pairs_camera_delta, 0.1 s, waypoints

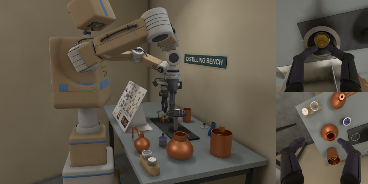R 149 84 948, 0 98 20, 12 -20 97, 94, tips 0 -57 146, 0 53 147. L 186 127 1502, 1 98 20, 15 20 -97, 24, tips 0 22 146, 0 -19 147. Base. Camera 525, -1 -98 -21

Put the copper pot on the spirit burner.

R: position x=+21 y=+16 z=+23 rotation rx=+0.3 ry=+9.4 rz=+1.4 grip=-9 thumb thumb_x=+0 thumb_y=+1 thumb_z=+0 index index_x=+0 index_y=-7 index_z=+0 | L: position x=-17 y=-62 z=-17 rotation rx=+0.2 ry=+0.6 rz=+0.7 grip=+1 thumb thumb_x=+0 thumb_y=-1 thumb_z=+0 index index_x=+0 index_y=-1 index_z=+0 | base forward=+0 left=+0 turn_left=-0.1
